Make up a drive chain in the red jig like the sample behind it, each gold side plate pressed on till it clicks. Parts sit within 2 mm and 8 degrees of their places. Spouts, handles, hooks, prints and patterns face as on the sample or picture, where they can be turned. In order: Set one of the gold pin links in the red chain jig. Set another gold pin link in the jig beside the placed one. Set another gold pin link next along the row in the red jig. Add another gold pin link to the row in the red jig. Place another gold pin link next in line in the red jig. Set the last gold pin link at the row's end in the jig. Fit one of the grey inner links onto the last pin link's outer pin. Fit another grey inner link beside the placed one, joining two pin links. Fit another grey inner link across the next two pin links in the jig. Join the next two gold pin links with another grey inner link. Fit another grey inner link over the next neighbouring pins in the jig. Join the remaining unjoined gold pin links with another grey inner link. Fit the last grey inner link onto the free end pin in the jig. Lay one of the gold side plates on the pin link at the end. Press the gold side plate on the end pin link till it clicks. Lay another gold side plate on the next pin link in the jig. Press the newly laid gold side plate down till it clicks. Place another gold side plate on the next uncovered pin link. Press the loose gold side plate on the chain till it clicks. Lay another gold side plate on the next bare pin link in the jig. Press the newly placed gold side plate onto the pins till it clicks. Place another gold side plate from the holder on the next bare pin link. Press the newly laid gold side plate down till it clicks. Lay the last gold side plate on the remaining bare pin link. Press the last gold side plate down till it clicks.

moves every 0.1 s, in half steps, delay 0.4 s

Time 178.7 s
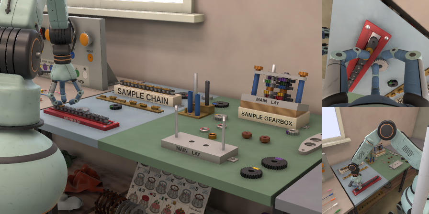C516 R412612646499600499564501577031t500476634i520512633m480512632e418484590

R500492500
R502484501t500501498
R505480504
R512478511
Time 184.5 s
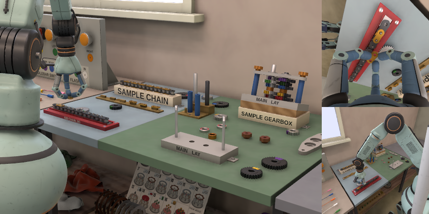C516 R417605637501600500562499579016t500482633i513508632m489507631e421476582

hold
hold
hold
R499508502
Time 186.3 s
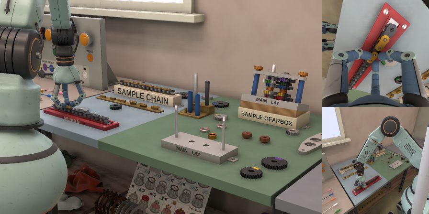C516 R416613637500600500561500579016t500482633i513508632m488507632e420480586

Rt500505497i497495497m500498500
Rt500501500i499499500m500499500
Rt500498500i502501500m498501500
Rt500496500i504502500m496502500
Rt500493500i507504500m492504500
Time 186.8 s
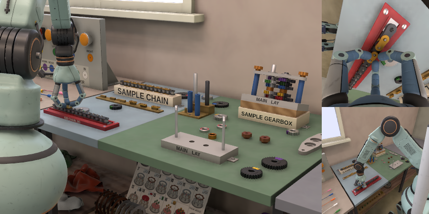C516 R416613637500600500561500579016t500481633i513508632m488507632e420480586

Rt500496500m493504500
Rt500499500i504502500
hold
R500498500
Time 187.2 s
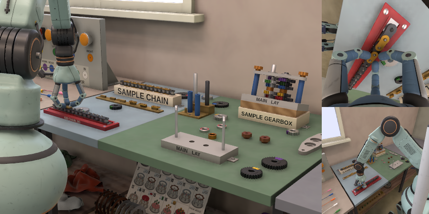C516 R416613637500600500561500579021t500479633i515509632m486508632e420480586

R502492501
R506488505500502500500
R514492511500504500500
R518500513500504500500
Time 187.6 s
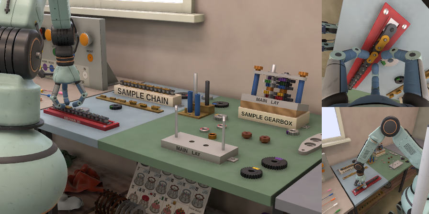C516 R416613637500600500561500579031t500476633i520512633m480511632e420480586

R512506511
R504512505
R500520500
R501524498
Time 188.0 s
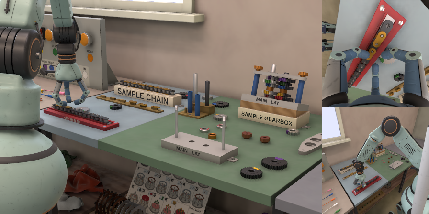C516 R418611639500600500563500578031t500476633i520512633m480512632e421480586

R502528501
R503530502
Rt500497507
R503514502t500496508
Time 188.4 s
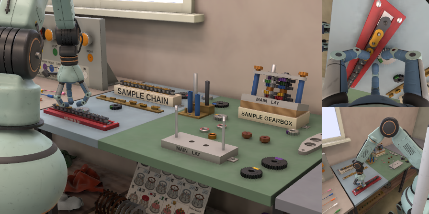C516 R419613639500600500563500578030t500478630i520512633m480512632e422481588

R503494502t500495510
R503482502t500495509
R502486501t500495507
Rt500498502
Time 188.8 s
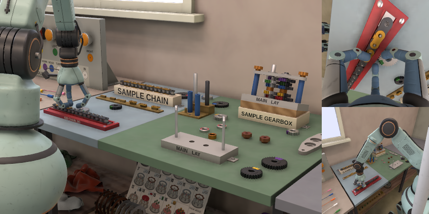C516 R419614639499600499563501578029t500479627i520512633m480512632e422483589

Rt500501498
Rt500502497
R500498500t500502497
R500490500t500501498
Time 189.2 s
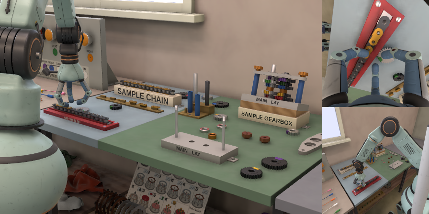C516 R420611640500600500563500578032t500474637i520512633m480512632e422481587

R502482501
R509478504
R525478514
R551482528
R574488541
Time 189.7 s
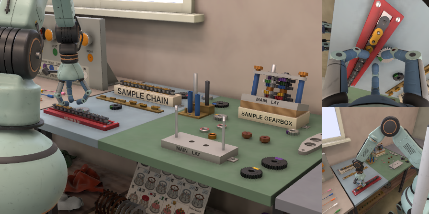C516 R419611640500600500563500578031t500476633i520512633m480512632e422480586

R588498546
R591504548
R591506548
R591506548501502498500
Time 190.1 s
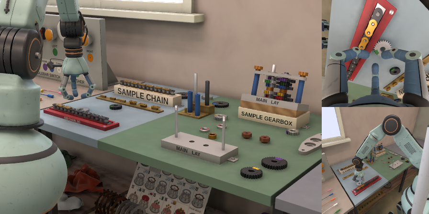C516 R425606643500600500563500578031t500476633i520512633m480512632e424479585

R593506550
R591508548
R585512546
R571516538
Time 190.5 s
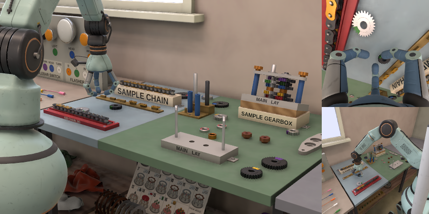C516 R444606653500600499563501578031t500476633i520512633m480512632e433487590

R546518525
R525516514
hold
R500502500
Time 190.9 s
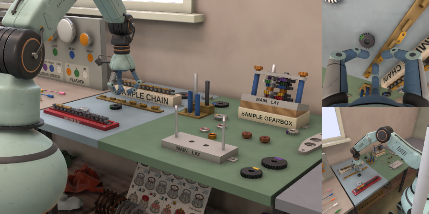C516 R464608664500600499564501577031t500476633i520512633m480512632e441499595

hold
R500500500
hold
hold
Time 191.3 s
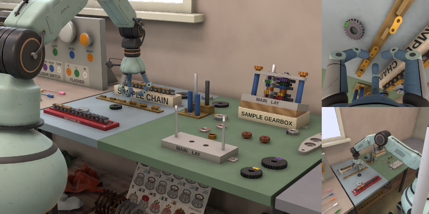C516 R471611668500600500564500577031t500476633i520512633m480512632e445505598

R500514500
R500526500500498500500
R500530500
R500526500
R500516500
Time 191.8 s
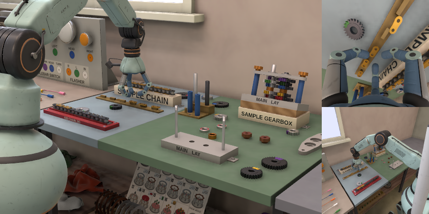C516 R471611668500600500564500577031t500476633i520512633m480512632e444505598

hold
hold
Rt500505500i496497500m504498501
hold
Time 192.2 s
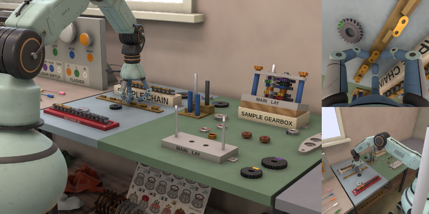C516 R471617668500600500563500578031t500476633i520512633m480512632e445508599

Rt500505500i496497500m504498500
Rt500504500i496498500m505497500
Rt500503500i496498500m505497500
Rt500499500i499500500m502499500
R500502500t500501498i497498497m503498497
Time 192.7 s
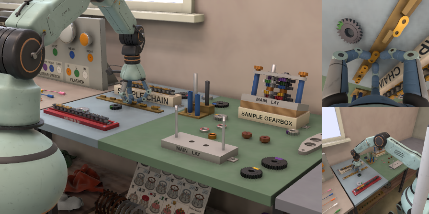C516 R471617668500600500563500578023t500481633i517510633m483510633e445509599

Rt500503497i495497496m504497496
R500498500
R498486499
R492470494t500505498i495496497m504497498
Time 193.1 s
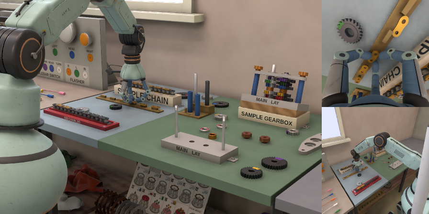C516 R471617668500600500563500578019t500482633i515509633m485509634e445509599

R471452478
R448446459t500506497i494495496m505496497
R430458443
R419478434t500507496i493494495m506495496
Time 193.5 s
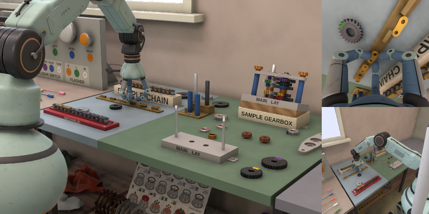C516 R470615668500600500563500578018t500482632i514509632m486508632e445508599

R413488430499502502500
R413492430
R413494430
R413496430
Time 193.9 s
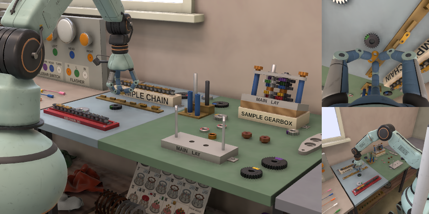C516 R458606658501600500563499578018t500482633i514508632m486508632e440493592

R414498431
R423502440
R447510458
R469514474
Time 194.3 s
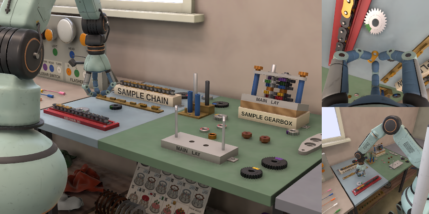C516 R439604642500600501564499577017t500482633i514508632m487508632e431480584

R487510490t500508495i493493495
R497506498
hold
hold
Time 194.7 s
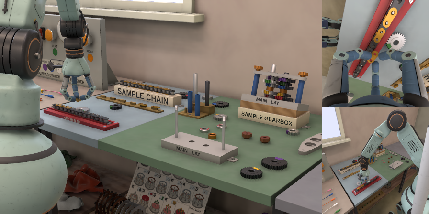C516 R425606630500600500564499577017t500482633i514508632m487508632e425474579

hold
hold
hold
R500508500499502502500i494493495m504495497
R500518503496502505500
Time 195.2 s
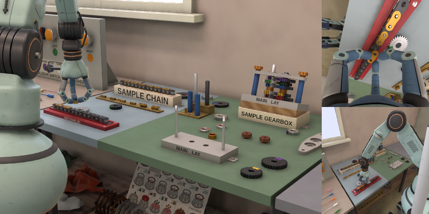C516 R424607630500600500564500577017t500482633i514508632m487508632e424474579

R500524503495502506500
R502528501495502506500
R502522501
R500514500
hold
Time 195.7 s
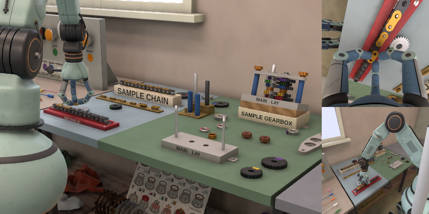C516 R424609630498600498564503576017t500482633i514508632m487508632e425475581

hold
hold
hold
hold
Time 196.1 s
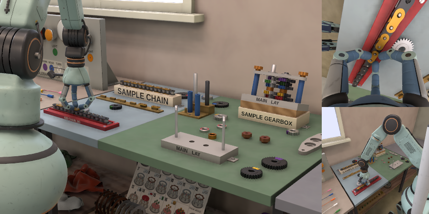C516 R424613630496600497565505576017t500482633i514508632m487508632e426479584

Rt500504498i497496498m502498499
Rt500500499i499500500m501500500
Rt500498500i502501500m498501500
Rt500495500i504502500m496502500
Rt500493501i506503500m493504500
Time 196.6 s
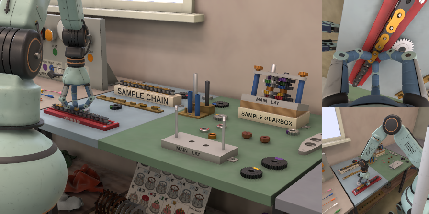C516 R424613630495600497565505576017t500482633i514508633m487508632e426479584

Rt500496500m494503500
Rt500499500
hold
R502496501
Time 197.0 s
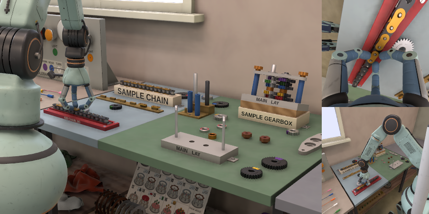C516 R424613630496600497565505576023t500479633i517510633m484510632e426479584

R502488501
R505486506502498497500
R512492514505498494500
R514500515505500494500
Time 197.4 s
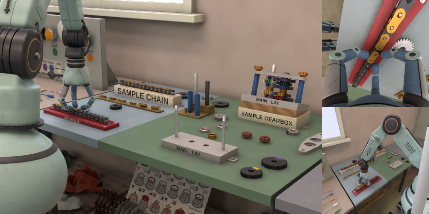C516 R424613630496600497565505576031t500476633i520512633m480512632e426479584

R508508509504500495500
R504514505
R502520501
R500524500
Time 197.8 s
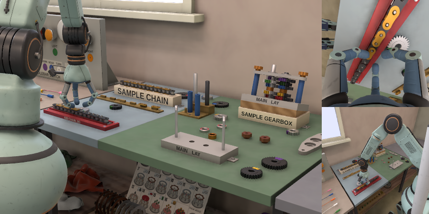C516 R426611632499600499564502577031t500476633i520512633m479512632e426478583

R502530501
R503530502t500498505
hold
R504512505t500496509
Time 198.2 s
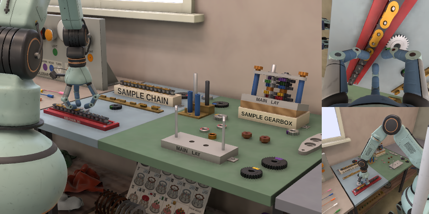C516 R427613633500600500564500577030t500478629i520512633m479512632e426479584

R504490505t500496511
R502482504t500495510
R502490501t500496506
hold
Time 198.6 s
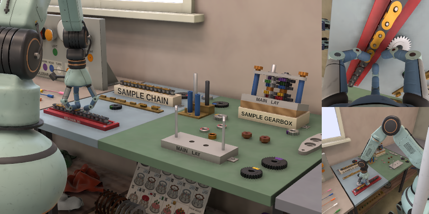C516 R427614632499600499564501576029t500479626i520512633m479512632e426480585

Rt500499501
R498500499t500499500
R498496499t500499499
R500488500
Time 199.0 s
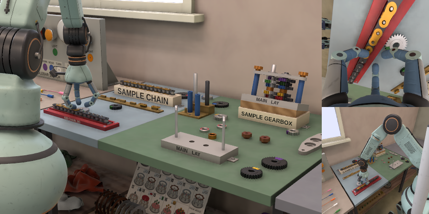C516 R427612633500600500564500577032t500475636i520512633m479512632e426478583

R504482501t500502497
R511478506t500502497
R531480516
R558484529
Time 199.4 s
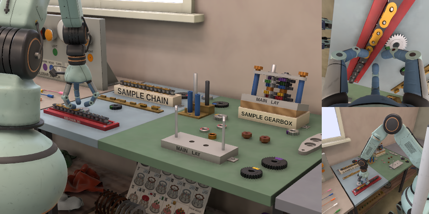C516 R427611633500600500564500577032t500474636i520512633m479512632e426478583

R580490537
R590498543500498500500
R596504545
R595506544
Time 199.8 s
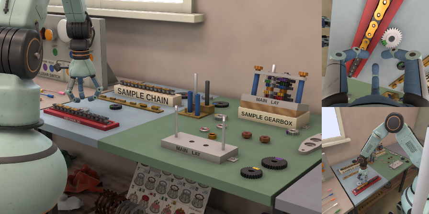C516 R432606635500600500564500577031t500476633i520512633m479512632e427476581

R594506545
R595508546
R590510543
R586512539
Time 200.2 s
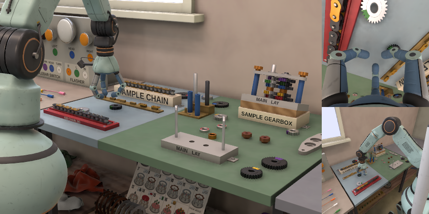C516 R452606645499600500564501577031t500476633i520512633m479512632e435482585

R569516532
R543520520
R520514510
R506506505
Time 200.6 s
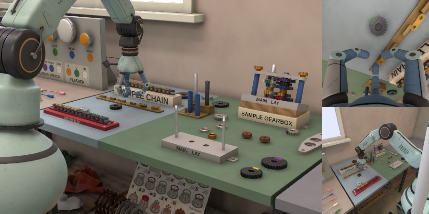C516 R472608655499600500564501577031t500476633i520512633m479512632e444493590

hold
hold
hold
hold
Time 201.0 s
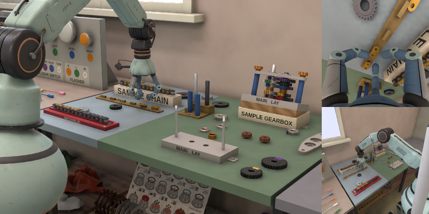C516 R480611659500600500564501577031t500476633i520512633m479512632e449501593

R498512499
R498526499500498500500
R500530500
R502524501
R500516500
hold
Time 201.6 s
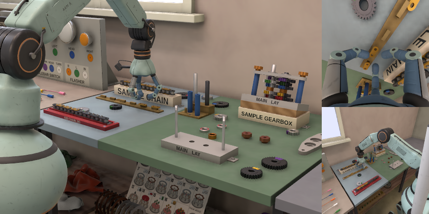C516 R480612659500600500564500577031t500476633i520512633m479512632e450502593

hold
hold
Rt500505500i495497500m504497500
hold
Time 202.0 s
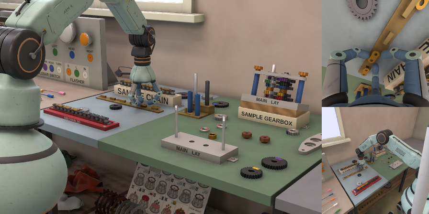C516 R480617659500600500563500578031t500476633i520512633m479512632e450505595

Rm504498500
Rt500504500i495497500m500501500
Ri495497500m500500499
Rt500504500i495497500
Rt500500499i498499498m503498499
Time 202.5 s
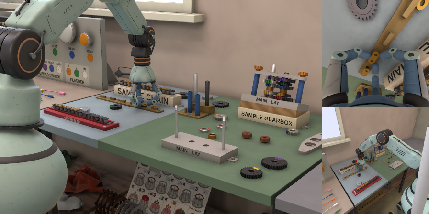C516 R480617659500600500563500578025t500480633i517510633m482510633e450505595

Rt500502497i496497495m506497497
R498494499i496497496m505497498
R498478496t500504498i495496497
R484460488m502498500
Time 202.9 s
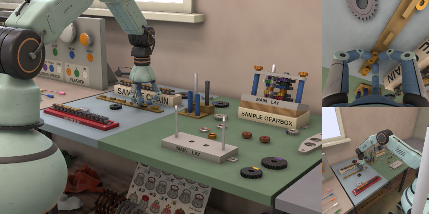C516 R480617659500600500563500578020t500483633i513508634m482511632e450505595

R460446470t500505497i497495498m503498498
R436450455t500506497i497494497m504497498
R420468443t500507496i496494497m504497498
R412484437i495493496m504498498
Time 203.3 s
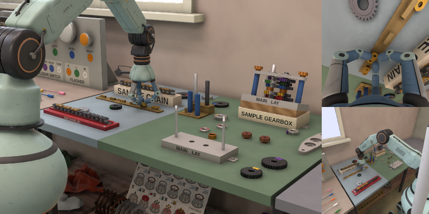C516 R480615658500600500563500578015t500482632i511508631m486508631e450503594

R411490436t500508495i495492496
R410494433499502502500
R409494432i498493498
R412496437
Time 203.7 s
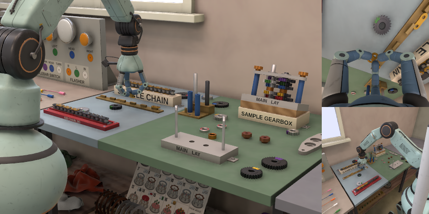C516 R467606649500600501563499578012t500483633i511508632m490505629e443488587

R416502439i500493499
R432508451
R457512470
R479512484
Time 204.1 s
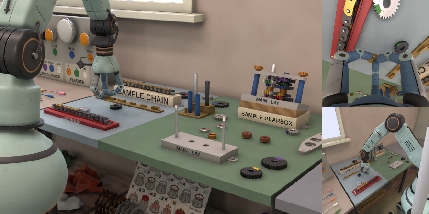C516 R448604634500600501564499577008t500483633i508507630m492505628e434476579

R492508494
R498504499
Rt500509493i500493499
R502500501
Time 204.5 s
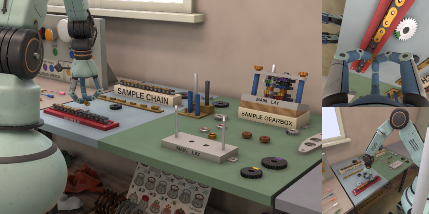C516 R433605624500600501564499577008t500483634i508507630m493504628e428472575

hold
hold
hold
R509492502
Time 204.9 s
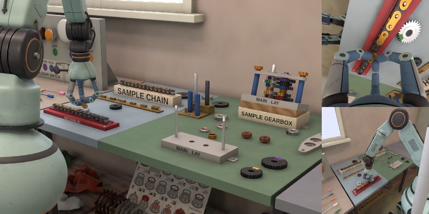C516 R432607623500600500564500577008t500483633i508507630m493504628e428472575

R522486504
R550488510
R574492515
R590498520
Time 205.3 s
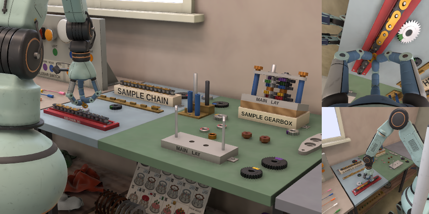C516 R432607623500600500564500577008t500483633i508507630m493505628e428472575

R597504520
R600506520
R600508520
R600512520
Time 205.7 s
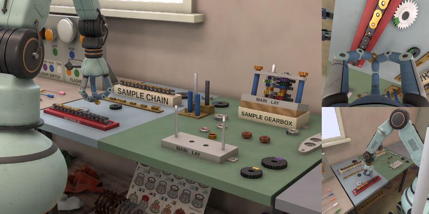C516 R445604626499600500564500577008t500483633i508507630m493505628e432472575

R594520518500500497500
R581536516
R563550512
R536548509
